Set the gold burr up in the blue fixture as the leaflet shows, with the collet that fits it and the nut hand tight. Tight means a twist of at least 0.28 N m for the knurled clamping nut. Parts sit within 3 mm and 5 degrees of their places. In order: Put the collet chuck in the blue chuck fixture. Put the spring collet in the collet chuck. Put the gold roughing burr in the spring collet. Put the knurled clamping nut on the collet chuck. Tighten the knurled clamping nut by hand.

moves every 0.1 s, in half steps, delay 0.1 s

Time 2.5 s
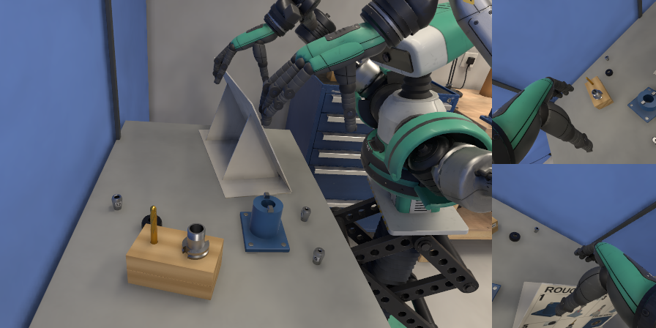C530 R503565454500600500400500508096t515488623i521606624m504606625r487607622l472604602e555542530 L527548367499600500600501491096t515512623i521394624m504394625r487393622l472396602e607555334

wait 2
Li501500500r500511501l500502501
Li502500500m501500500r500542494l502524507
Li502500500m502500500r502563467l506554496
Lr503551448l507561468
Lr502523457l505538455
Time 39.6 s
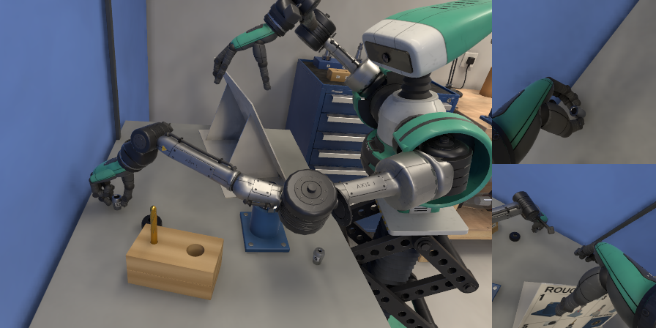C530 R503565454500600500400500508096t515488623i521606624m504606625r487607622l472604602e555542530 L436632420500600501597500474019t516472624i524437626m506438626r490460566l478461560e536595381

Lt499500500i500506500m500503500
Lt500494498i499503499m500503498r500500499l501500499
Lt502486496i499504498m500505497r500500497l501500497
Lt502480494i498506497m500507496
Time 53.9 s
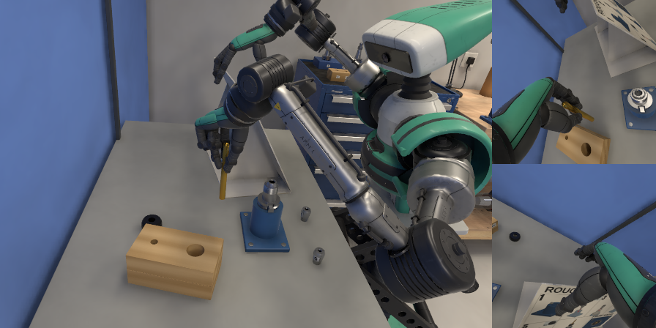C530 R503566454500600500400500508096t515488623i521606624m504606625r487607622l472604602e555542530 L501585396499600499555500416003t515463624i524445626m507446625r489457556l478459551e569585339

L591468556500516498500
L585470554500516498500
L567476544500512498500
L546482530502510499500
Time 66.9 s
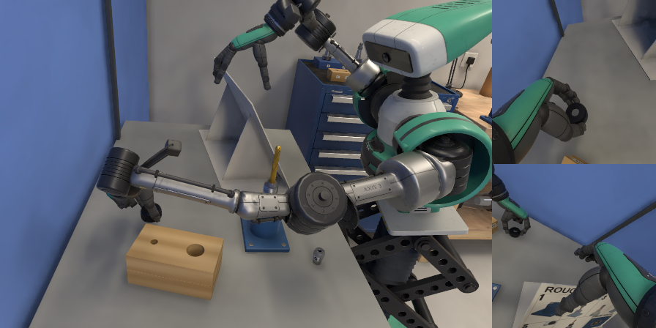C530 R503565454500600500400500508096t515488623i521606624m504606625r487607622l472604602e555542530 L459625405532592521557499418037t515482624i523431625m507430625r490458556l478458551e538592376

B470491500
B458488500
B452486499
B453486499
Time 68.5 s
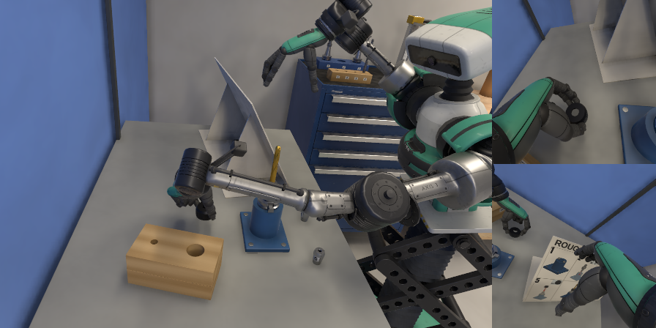C530 R532566460500600500400500509096t515488623i521606624m504606625r487607622l472604602e585542536 L489626411532592521557499418037t515482624i523431625m507430625r490458556l478458551e567592382

R504498516500496500500 L502484499500488500500
R506500534500492500500 L503470495500476500500
R506500557500486500500 L510454486500462500500
R509498572500482500500 L513442483500450500500
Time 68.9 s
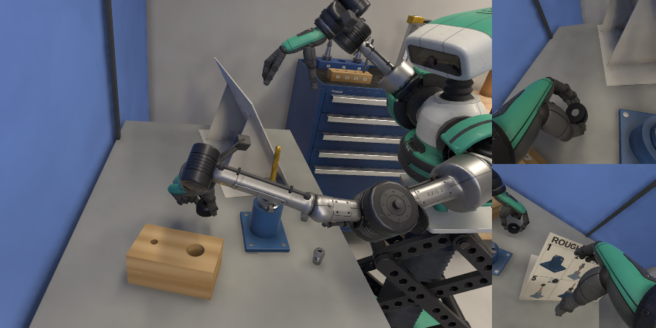C530 R533566465500600501400500504096t515488623i521606624m504606625r487607622l472604602e585543540 L489621411529592525566499425037t515482624i523431625m507430625r490458556l478458551e569593377

R509498581500480500500 L517438480500446502500
R509500579500482500500 L519436480500446502500
R508498560500486500500 L521438481502446500500
R505498538500490500500 L522438479502444500500
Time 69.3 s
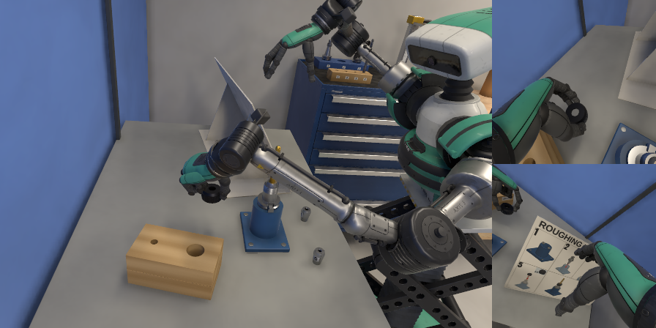C530 R535566481500600500400500491096t515488623i521606624m504606625r487607622l472604602e590548556 L492608407516593533590500457037t515482624i523431625m507430625r490458556l478458551e580595362

R501500519 L524440477500444498500
L526440480500446498500e533470465
L527440482500446500500
L530440481500444500500
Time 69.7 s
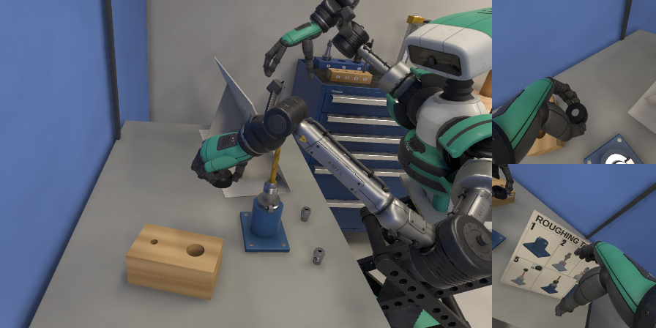C530 R535566485500600500401500487096t515488623i521606624m504606625r487607622l472604602e592550561 L497596402501593538600500498037t515482624i523431625m507430625r490458556l478458551e589591352

L531440483500444500500
L534442486500446500500
L537444491500446500500
L543446494499444498500t501478495i499510498m499512496r499499500
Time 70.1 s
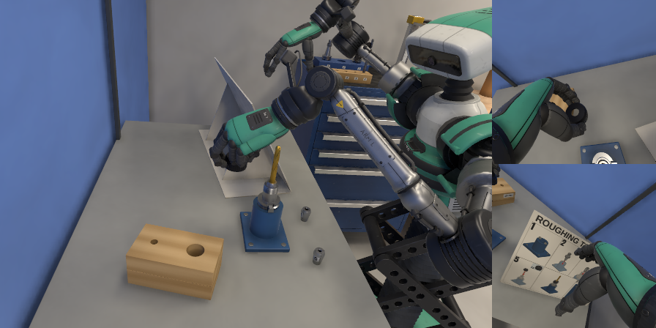C530 R535566485500600500401500487096t515488623i521606624m504606625r487607622l472604602e592550561 L504583399485592535592501538037t515482624i523431625m507430625r490458556l478458551e592586349

L548452499499444498500
L551460509500446498500
L548472516500454498500e477474519
L540482522499462498500e482462516
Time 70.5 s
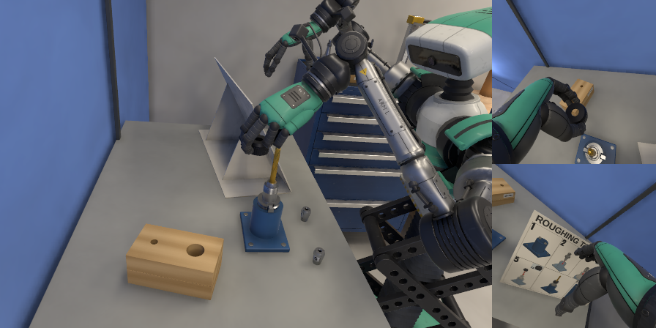C530 R535566485500600500401500487096t515488623i521606624m504606625r487607622l472604602e592550560 L514574399472592527569500572037t514482624i523431626m506430625r490457556l478458551e589582351

L537488526499466498500e499434506
Re500500500 L535496531499464498500e511408505
L534500531499462498500e517398513
L532502530500464500500e515400522
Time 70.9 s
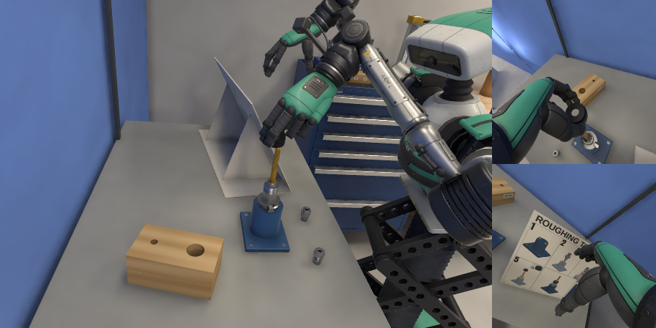C530 R535565485500600500401500487096t515488623i521606624m504606625r487607622l472604602e592550560 L521573405467593518547500588037t514482624i523431626m506430625r490457556l478458551e588568353

L526504527500468500500e510418527
L519502521500474498500e503440528
L510500511500486498500e501466519
hold
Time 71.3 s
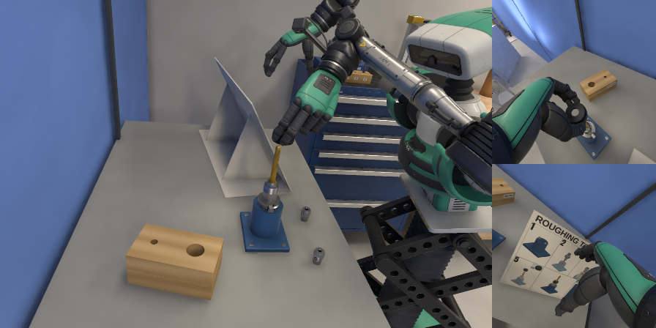C530 R535566485500600500401500487096t515488623i521606624m504606625r487607622l472604602e592550560 L526574410464593510527500596037t514482624i523431626m506430625r490457556l478458551e590551358

hold
L502498500500500500500
hold
hold
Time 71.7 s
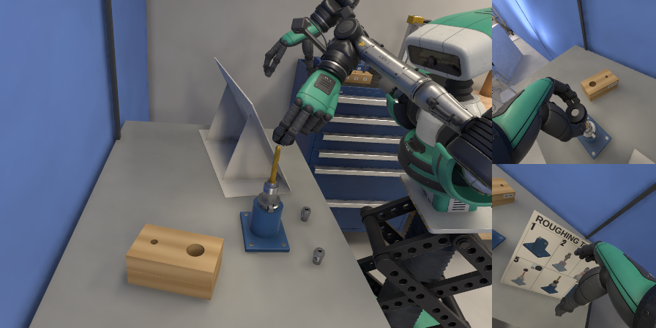C530 R535566484500600500401500487096t515488623i521606624m504606625r487607622l472604602e592550560 L526574410464593510526500596037t514482624i523431626m506430625r490457556l478458551e591550359

L500498500
hold
L494504499
L486510497e503492503
L486522497498500500500e508486502
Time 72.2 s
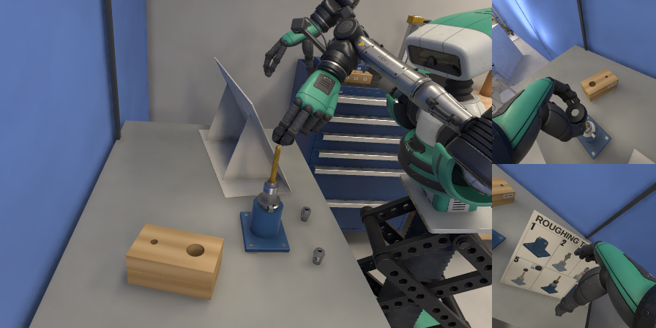C530 R535566485500600500401500487096t515488623i521606624m504606625r487607622l472604602e592550560 L525574410464593510526500596037t514482624i523431626m506430625r490457556l478458551e590550359

L494536499e509490498
L500544500e505500495
L502546499e501508494
L502544499
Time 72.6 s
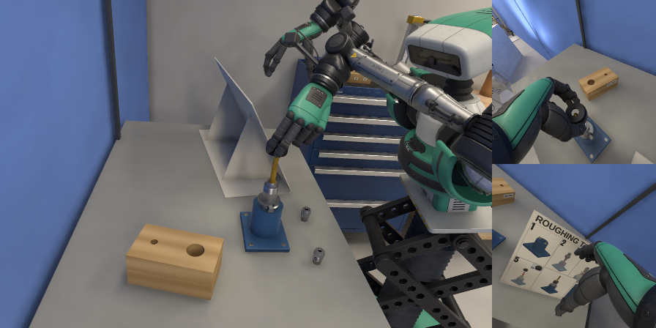C530 R535566485500600500401500487096t515488623i521606624m504606625r487607622l472604602e592550560 L523582409464593509527501596037t514482624i523431626m506430625r490457556l478458551e592548359

L500544500
L500546500
L502546500
L502540500
